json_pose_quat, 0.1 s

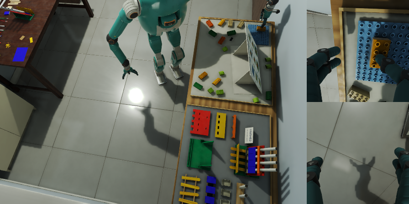R 73 -419 340, 0 -1 -100, 1 100 -1, 126, tips 0 -75 146, 12 74 147, -12 74 147. L 318 710 840, -8 6 -100, 86 -50 -9, 64, tips 0 41 145, 12 -40 147, -12 -40 146. Base. Camera 1325 -385 2304, -41 4 -91, 32 94 -10
{"right": {"position": [0.073, -0.419, 0.340], "rotation": [0.000, -0.003, -1.000, 0.003], "gripper": 0.126, "thumb": [0.000, -0.075, 0.146], "index": [0.012, 0.074, 0.147], "middle": [-0.012, 0.074, 0.147]}, "left": {"position": [0.318, 0.710, 0.840], "rotation": [0.044, -0.865, -0.499, 0.019], "gripper": 0.064, "thumb": [0.000, 0.041, 0.145], "index": [0.012, -0.040, 0.147], "middle": [-0.012, -0.040, 0.146]}, "base": [0.000, 0.000, 0.000]}

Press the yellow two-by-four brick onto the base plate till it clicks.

{"left": {"position": [0.319, 0.709, 0.830], "middle": [-0.012, -0.041, 0.146]}}
